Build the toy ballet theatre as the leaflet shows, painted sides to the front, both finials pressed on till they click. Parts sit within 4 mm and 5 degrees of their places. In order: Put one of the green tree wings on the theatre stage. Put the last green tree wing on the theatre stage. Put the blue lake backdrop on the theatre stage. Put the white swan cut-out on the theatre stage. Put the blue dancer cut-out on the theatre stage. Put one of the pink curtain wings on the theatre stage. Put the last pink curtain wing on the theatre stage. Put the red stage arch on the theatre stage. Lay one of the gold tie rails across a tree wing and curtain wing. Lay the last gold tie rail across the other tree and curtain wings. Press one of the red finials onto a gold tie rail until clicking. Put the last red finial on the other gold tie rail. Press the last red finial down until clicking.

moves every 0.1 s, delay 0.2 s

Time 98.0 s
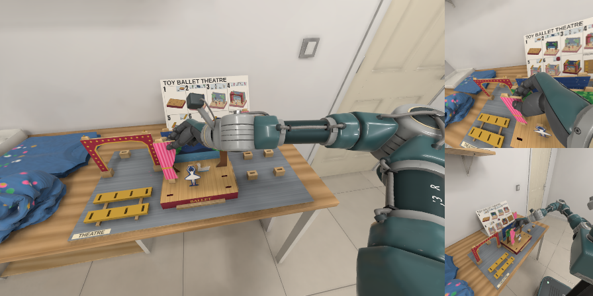C540 R463573340419558493488496599001t516539624i523555625m507554625r490543556l478542551e587546310 E483540

R499505499
R499506499
R499499499
hold
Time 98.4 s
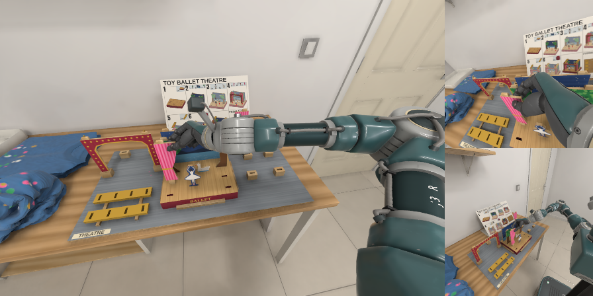C540 R464574340419558493488495599001t517539624i523556625m507554625r490543556l478542551e587547311 E483540

Rt499513495
R499500498
hold
hold
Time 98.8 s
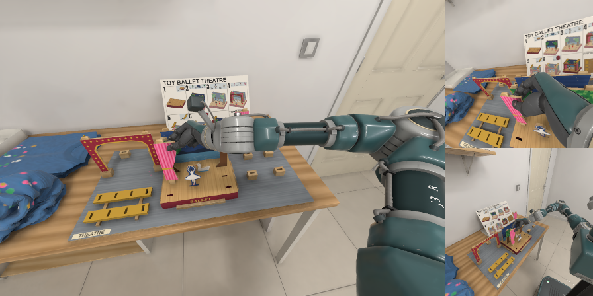C540 R463574340419558493488496599001t517539624i523556625m507554625r490543556l478542551e587547310 E483540

R499498498501499500500
R500497498502498501500
R500497499502498502500t498513495m499493497
R500499499503497502500
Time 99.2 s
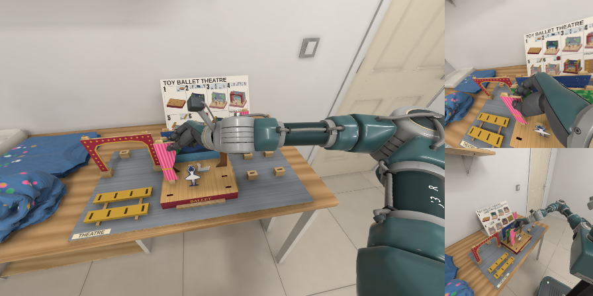C540 R464573340419558492487494599001t517539624i523556625m507554625r490543556l478542551e588547310 E483540

R500500499503497501500
R500500499502497501500
hold
hold
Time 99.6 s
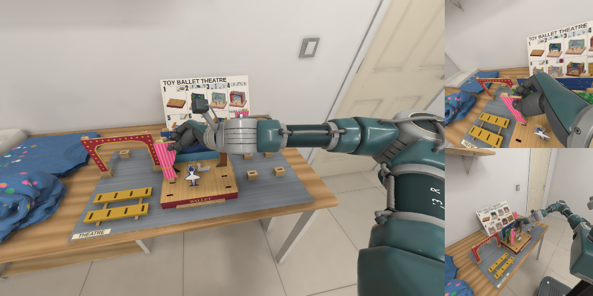C540 R464573340418556491482491598001t516539624i523556625m507555625r490543556l478542551e589548309 E483540

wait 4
R499500498500501500500
R499500498500502499500
R499500499499502499500
R499500499499502499500
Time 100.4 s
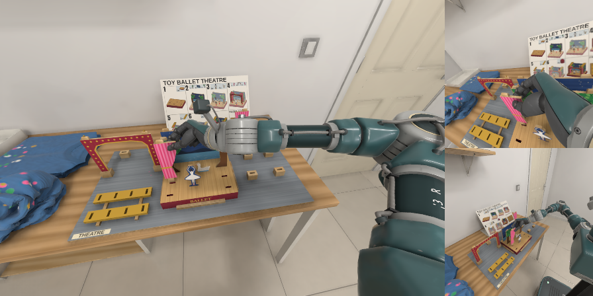C540 R464574340418557492484491598001t516539624i523556625m507555625r490543556l478542551e589549309 E483540

R499502499t497513496i500493498
R499504498
R499505498
R499507499
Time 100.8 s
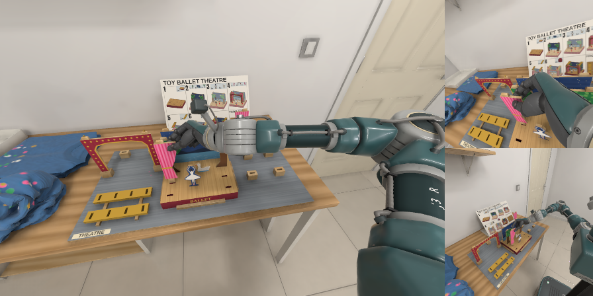C540 R464574340418557492485492599001t515539624i524555626m507555625r490543556l478542551e588549310 E483540

R499499499500500500500
Rt500514495i498495498
hold
Rt503514495
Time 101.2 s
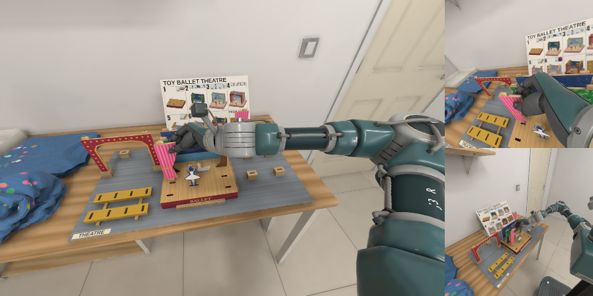C540 R464574340418557493485492599001t512538624i525554625m507555626r490543556l478542551e589549310 E483540

hold
hold
R499499499499501500500
R499498499498502499500
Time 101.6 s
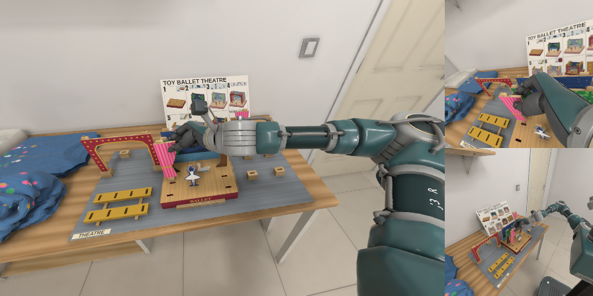C540 R464574340418557493485492599001t513539624i524555626m507555626r490543556l478542551e589549310 E483540

R499498498498502499500
R499500498498503499500
R499501498497503499500
R499501499498503499500t504514495i499494498
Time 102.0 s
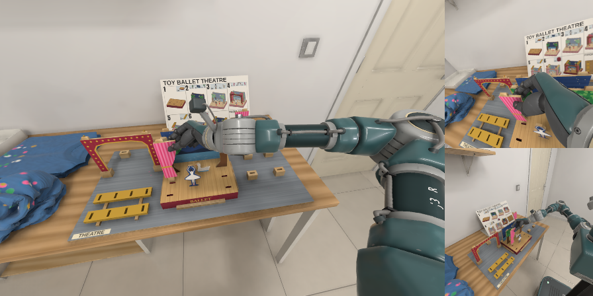C540 R464574340418558494489495599001t513539624i524555626m507555626r490543556l478542551e588548310 E483540

R499500499
hold
R499500499500500500500
hold
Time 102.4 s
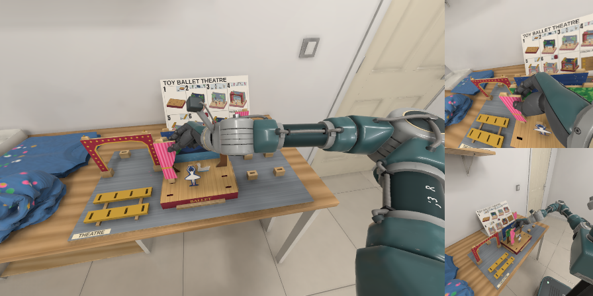C540 R463574340419558495491497600001t514539624i524555626m507555626r490543556l478542551e587548311 E483540

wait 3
R500500498501499500500
R500500498501499501500
R500500499501499501500
Rt504514495i498493497
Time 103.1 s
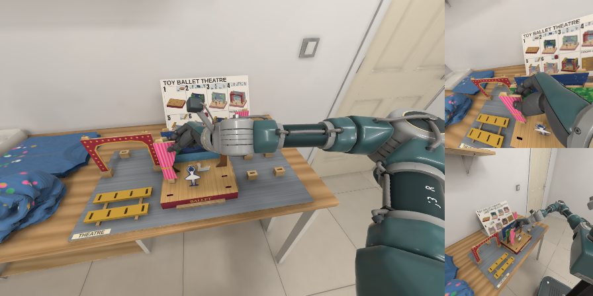C540 R464575340418557494490496599001t514539624i524555626m507555626r490543556l478542551e587548311 E483540

R500500499502499500500
R500501498
R499503498
R499504499
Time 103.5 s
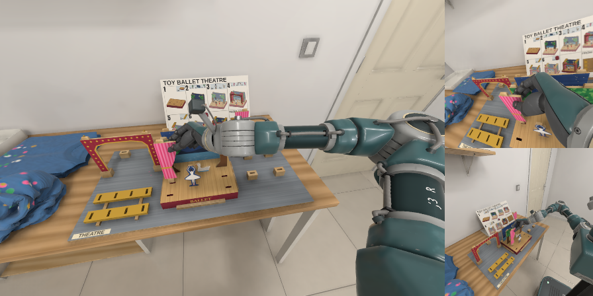C540 R464575340418557494489494599001t514539624i524555625m507555626r490543556l478542551e588549310 E483540

R499505499
R499506499
R499507499
R499498499
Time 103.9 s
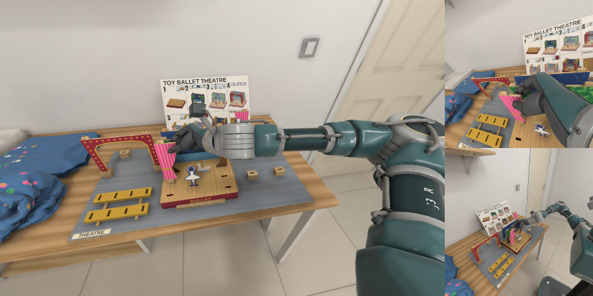C540 R464576340418557495489494599001t516539624i524555625m507555626r490543556l478542551e588550311 E483540

hold
hold
R499500498
hold
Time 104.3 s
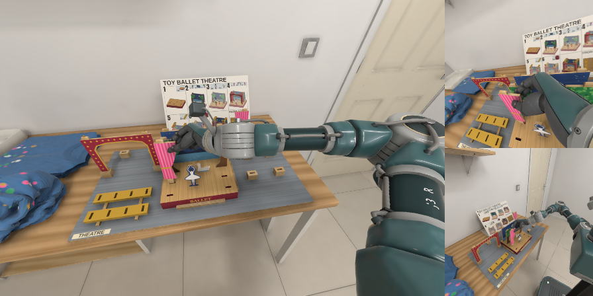C540 R464576340418557494489494599001t517539624i524556625m507555626r490543556l478542551e588550311 E483540

hold
R499498499
R499497499501499500500t500513495
R500497499502498500500
R500499499502497500500
R500499498501497500500
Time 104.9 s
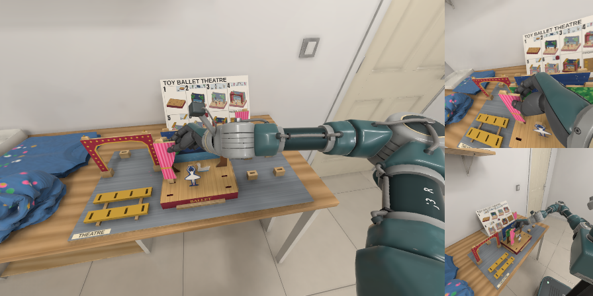C540 R464575340418558494488493599001t517539624i524556625m507555626r490543556l478542551e588550310 E483540

R500500498501498500500
Rt499513495
hold
hold
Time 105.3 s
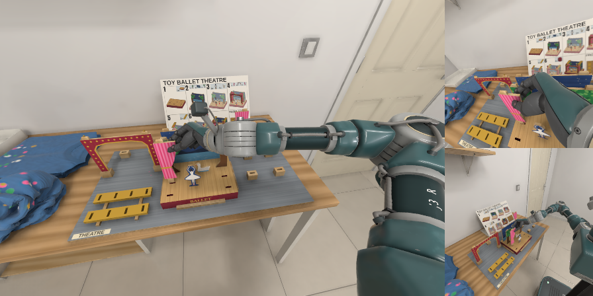C540 R464575340419558492485491598001t517539624i524556625m507555626r490543556l478542551e589550310 E483540

hold
hold
R499499499500500499500
R499500500499501499500
R499501500499501499500
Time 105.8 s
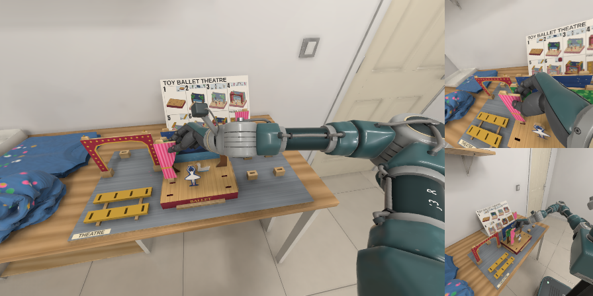C540 R464575340419558492485492598001t517539624i524555625m507555626r490543556l478542551e589550310 E483540

R499503499
R499504498
R499505498
R499505499t498513495
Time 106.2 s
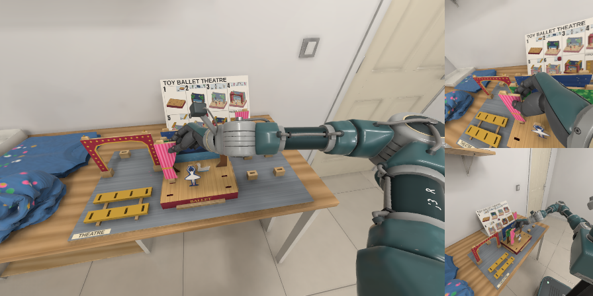C540 R464577340419559492486493599001t517539624i524555625m507555626r490543556l478542551e588550310 E483540

R499505499
R499505499
R499505498
R500505498
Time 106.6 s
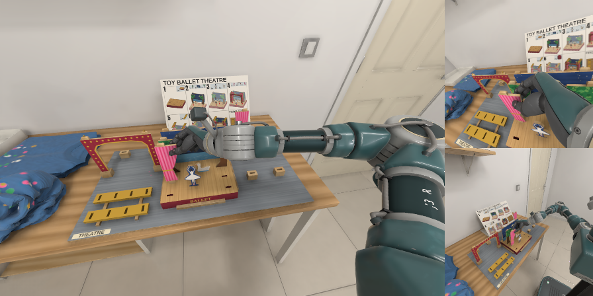C540 R464579340419559492486493599001t516539624i524555625m507555626r490543556l478542551e588552310 E483540

R500505499
R499505499
R499505499
hold
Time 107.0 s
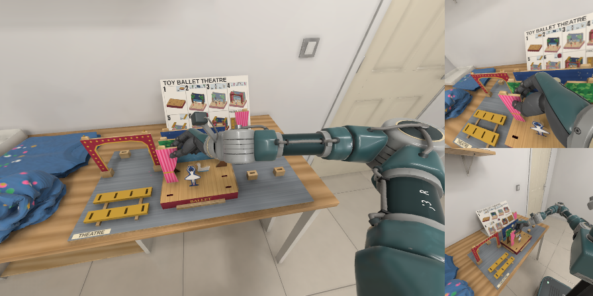C540 R464581340419559492485493599001t516539624i524555625m507555626r490543556l478542551e588553311 E483540

R500501499
hold
hold
hold
hold
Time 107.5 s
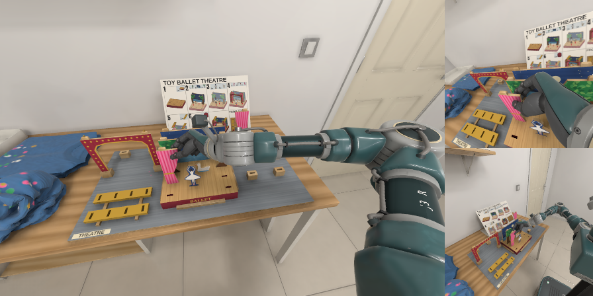C540 R464582340419559492486493599003t516537624i524556626m507555626r490543556l478542551e588554311 E483540

Rt499506498i499497499m500496498
Rt499500500i500499500m500499500
Rt500499500i500501500m500501500
Rt500499500i500502500m500502500
Rt500499500i500503500m500503500
Rt500498500i500503500m500503500
Rt500497500i500503500m500504500r500500501l500500501
Rr500499504l500498504
Rt499498500r500497505l500499503
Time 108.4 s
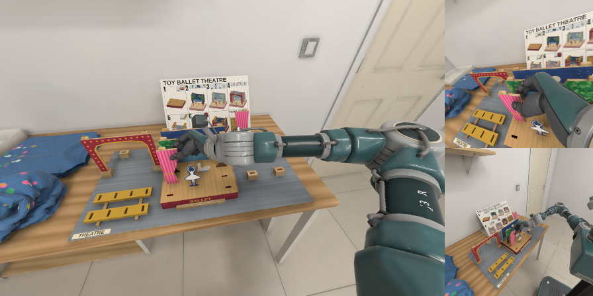C540 R464582340419559492486493599010t516535624i524560626m507559626r490543556l478542551e588554311 E483540

Rr500498506l501499504
R499494498r500500503l500500503
R499485498r500500502l501498503e502488498
R504477504r500500502l501498503
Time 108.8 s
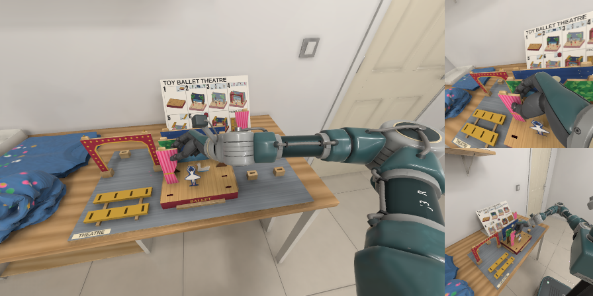C540 R464582340419559492486493599013t515533624i524561626m507561626r490540562l478540555e588553310 E483540

R513474514r500500502l501499503
R524476525r500500502
R532482533499500500500r500500502
R536488538499501500500t500495500i500505500m499505500
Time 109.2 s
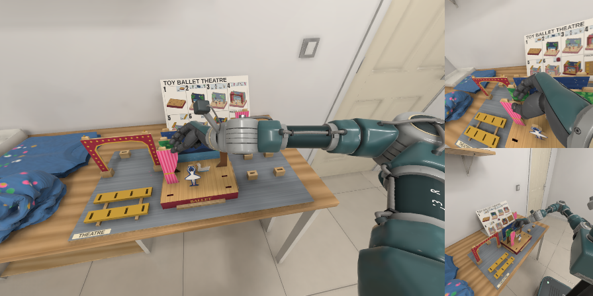C540 R470572346419559492486493599013t515533624i524561626m507561626r490540565l479539559e593547307 E483540

R537492540499501501500t500493500i500507500m499506500
R538496539e513500487
R538497539500501500500
R537497539500501500500
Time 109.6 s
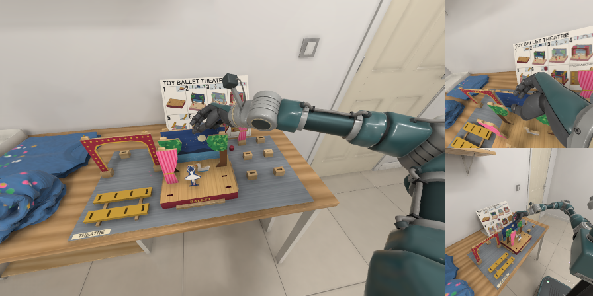C540 R483568361419558492486495599023t515528624i524566626m506566626r490540566l479539560e599547300 E483540

R537497539499501500500
R537497539
R537497539
R537498539499501500500
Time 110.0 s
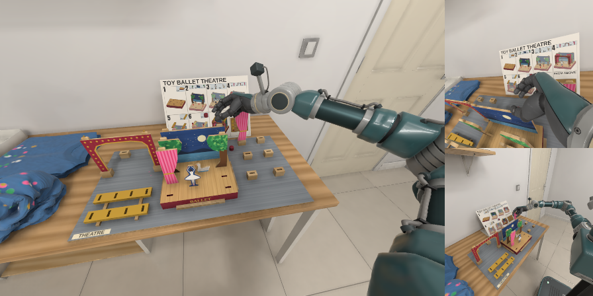C540 R500567379418557493488496599026t515526624i524568626m506567626r490540566l479539560e600550299 E483540

R537500538499501501500
R534503535e489504511
R530506531e488503511
R521507523e489505510
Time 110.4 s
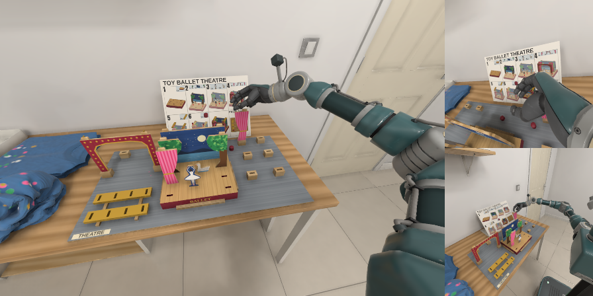C540 R517567396418556492489497599026t515526624i524568626m506567626r490540566l479539560e597553303 E483540

R512511512500501500500e493508508
R505508504
R501503500
hold
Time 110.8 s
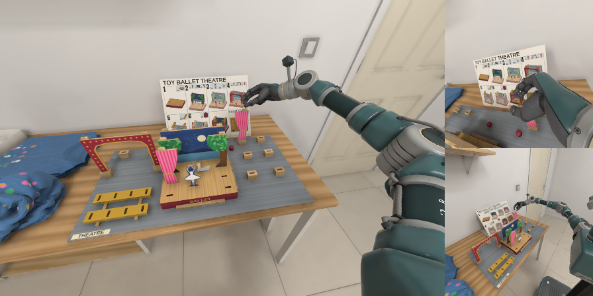C540 R525571405418556493489497599026t515526624i524568626m506567626r490540566l479539560e594555306 E483540

hold
hold
hold
hold
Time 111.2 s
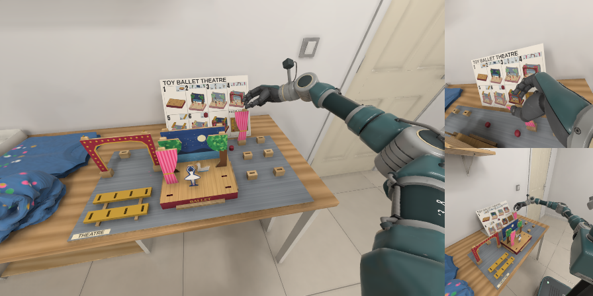C540 R525571405418556493490497599026t515526624i524568626m506567626r490540566l479539560e594555306 E483540

hold
R499498498
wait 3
R499507499
R499514499
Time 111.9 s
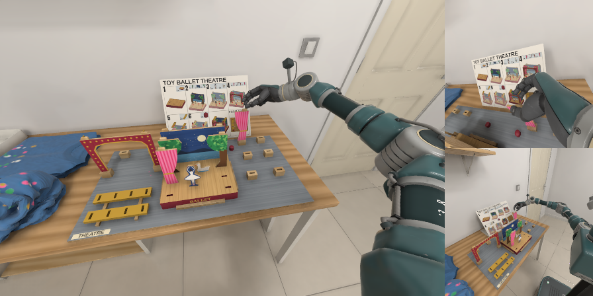C540 R525571405418556493490497599026t515526624i524568626m506567626r490540566l479539560e594555306 E483540

R500520499
R500522498t500504500i500496500m500496500
R499518498t500506500i500494500m500494500
R499511499i500494500
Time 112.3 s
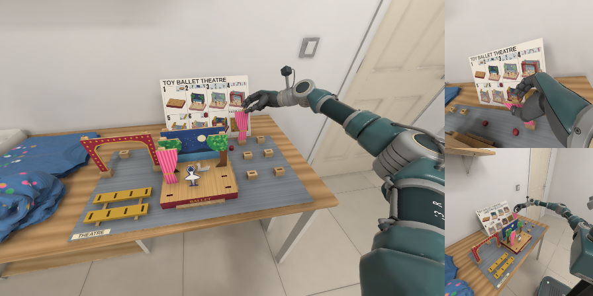C540 R525579405418556493490497599024t515527624i524567626m506566626r490540566l479539560e594559306 E483540

R499505498t500504499i499497499m500497499
Rt500501500i500499500
hold
Rt500501500i500498500m500498500
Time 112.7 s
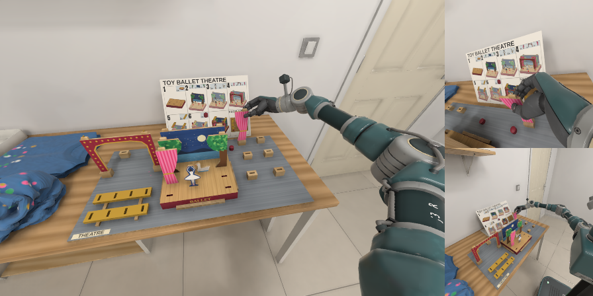C540 R525583405418556493490497599014t515532624i524561626m506560625r490540566l479539560e594560306 E483540

Rt500504500i500494500m500496500
Rt500505500m500496500
Ri500494500m500495500
Rt500504500i500494500m500496500
Rt499500500i500496500m500495500
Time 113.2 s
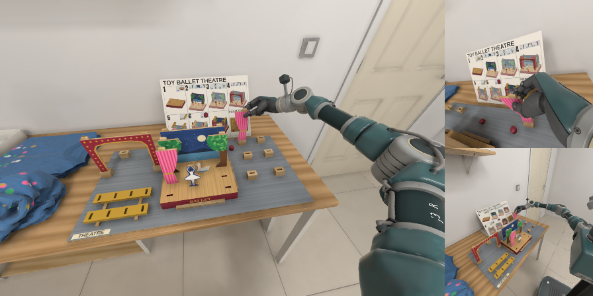C540 R525582405418556493490497599004t515536625i524555626m506556625r490540566l479539560e594560306 E483540

Rt500506498i499497498m500499499
Rt501512496i498496498m500497498r500500497l500500498
R499499499t502517494i498495497m500496497l501500497
Rt502515495i498493497m500495497r500500497
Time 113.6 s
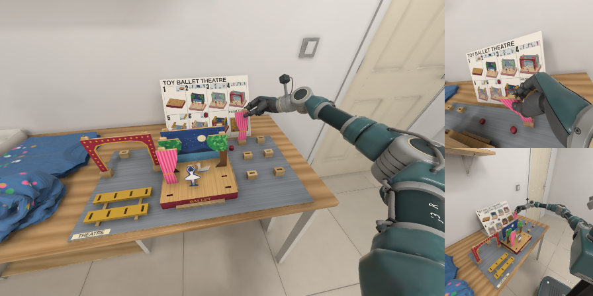C540 R525582405418556493490497599002t515537624i524554626m506555625r490540565l479539559e594560306 E483540

Ri498492497m499493497r500500497l501501497
Rr500500497
Rr500500497l500500498
R499497498r500500497l500500498
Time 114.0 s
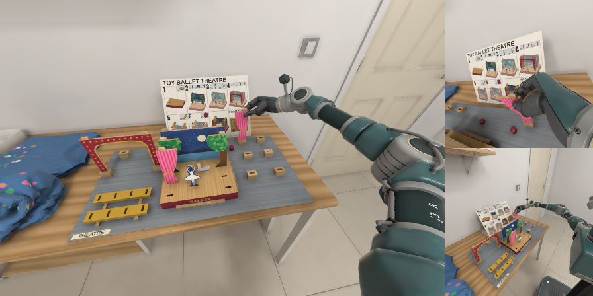C540 R525582405418556493490497599001t515538624i524554626m506554625r490540561l479540555e594560306 E483540

R499490498
R500483498r500501498l500501498
R500479497
R501480494
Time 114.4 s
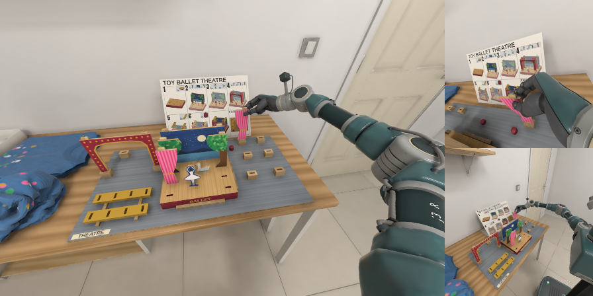C540 R525579405418556493490497599001t515538624i524554626m505554625r490540558l479540553e594559305 E483540

R504483483r500501499l500501499e511493490
R509488471e521492479
R513492459e529498469
R515495452r499501499e531504463
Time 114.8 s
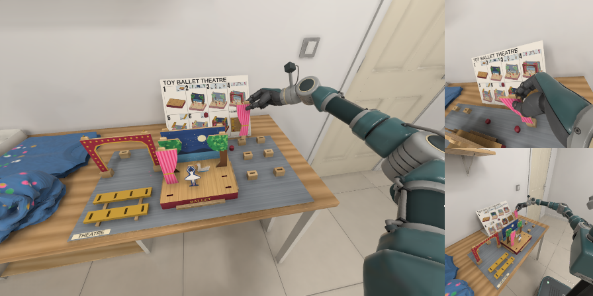C540 R527572398418556493490497599001t515538624i524554626m505554625r490541557l478541552e600555300 E483540

R513498449e529504460
R507498449
R497498449
R486499450
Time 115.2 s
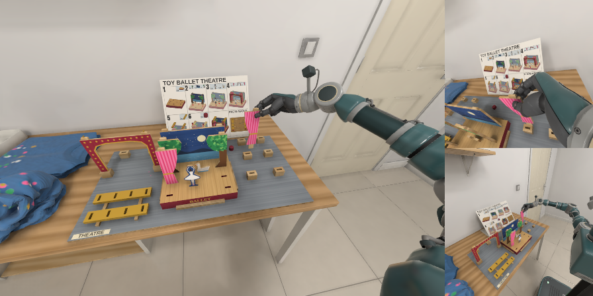C540 R532571378418556494490497599001t515538624i524554626m505554625r490542556l478541551e612557284 E483540

R474499456
R465499462
R459499468
R457499472
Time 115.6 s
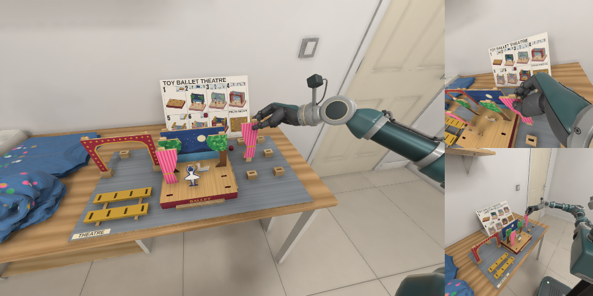C540 R523571359418556494490496599001t515538624i524554626m505554625r490542556l478541551e616558275 E483540

R461500476
R468501480
R478502485
R486502490
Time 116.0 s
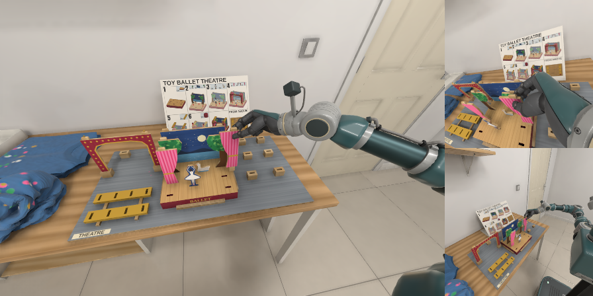C540 R507571349418556493490497599001t515538624i524554626m505554625r490542556l478541551e615558279 E483540

R493502495
hold
hold
hold
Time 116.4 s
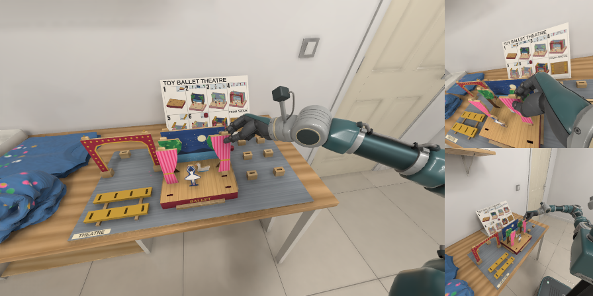C540 R503572347418556493489497599001t515538624i524554626m505554625r490542556l478541551e614557280 E483540

hold
hold
hold
R499500499
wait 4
R499500498
R498501498501501500500
hold
R499501498501501500500t501514495m500493496r500501499
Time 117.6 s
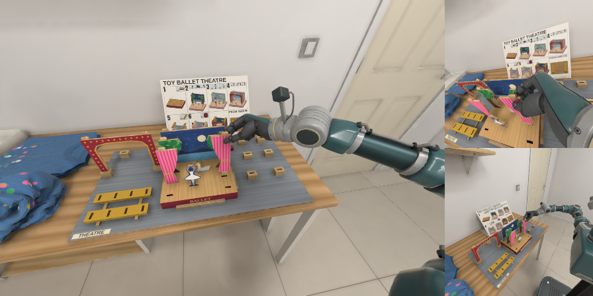C540 R503572347418556493490497599001t515538624i524554626m505554625r490542556l478541551e614558280 E483540

R499503499
R499504499
R499504499
R499505498
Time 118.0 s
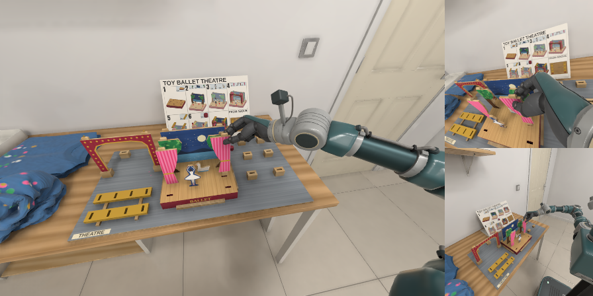C540 R503574347417556495491495599001t515538624i524554626m506554625r490543556l478541551e614558280 E483540

R499505498
R499499499500500500500
hold
hold
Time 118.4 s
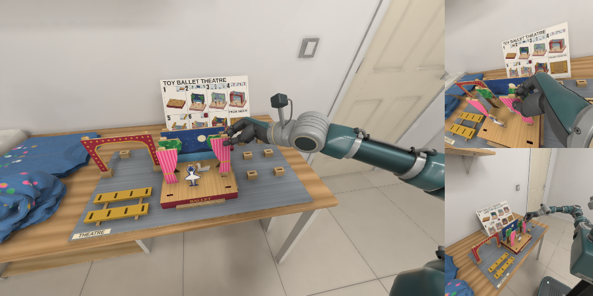C540 R503574347417556495491495599001t516538624i524554626m506554625r490543556l478541551e614558280 E483540

hold
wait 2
R500498498
R500496498500500501500
R500496498499499501500
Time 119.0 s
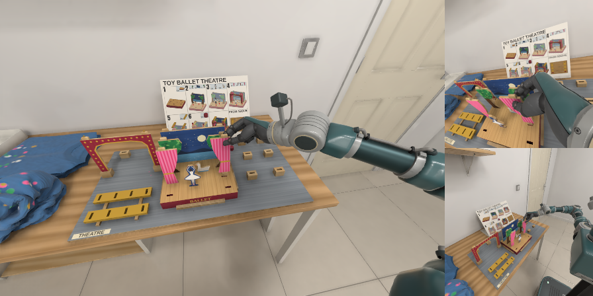C540 R503574347417556495491495599001t515538624i524554626m506554625r490543556l478541551e614558280 E483540

R499498499499499501500
R499500499500499501500
hold
hold
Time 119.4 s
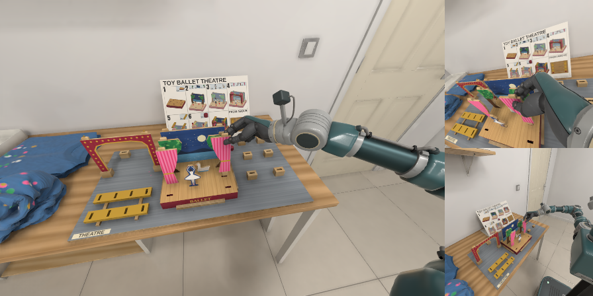C540 R503573347416555494490496599001t515538624i524554626m506554625r490543556l478541551e614558280 E483540

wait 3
R498500499
R498501499
R499503499
R499505499
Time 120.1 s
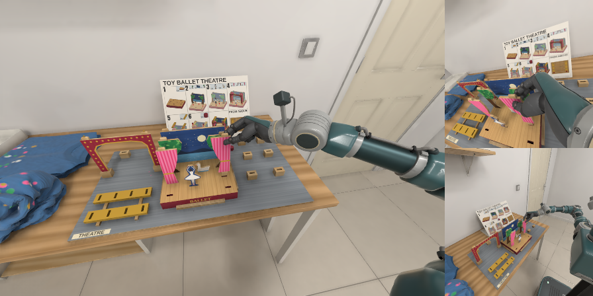C540 R503574347416554493489496599001t515538624i524554626m506554625r490543556l478541551e614558280 E483540

R499505498
R499504498t500514495m500494497
R499504499
R499505499
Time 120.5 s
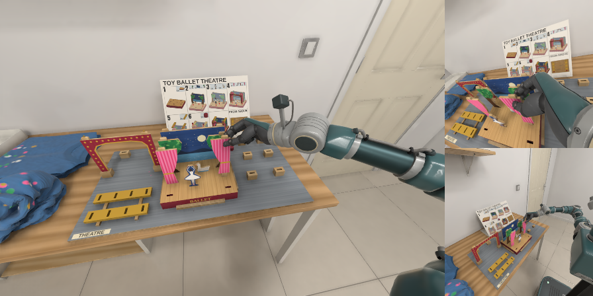C540 R503576347416554493489496599001t515538624i524554626m506554625r490543556l478541551e614558279 E483540

R499505499
R499505498
R499505498
R499505498
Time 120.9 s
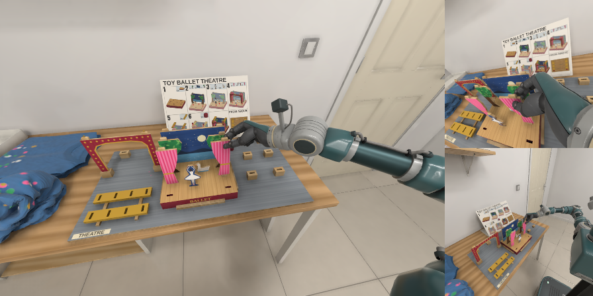C540 R503578347416554493489496599001t515538624i524554626m506554625r490543556l478541551e614559279 E483540

R499504499
R499503499
hold
hold
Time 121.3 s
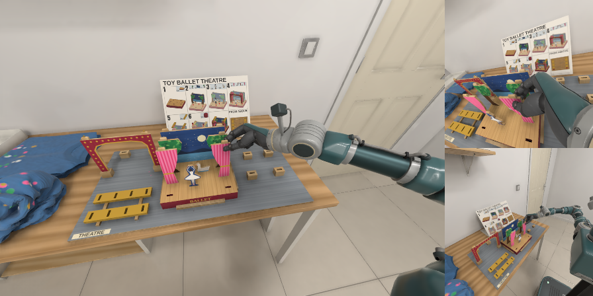C540 R503580347416554493489496599001t515538624i524554626m506554625r490543556l478541551e614559279 E483540

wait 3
Rt500507498i499496499m500497499
Rt500501500i500499500m500499500
Rt500499500i500501500m500501500
Rt500499500i500502500m500502500
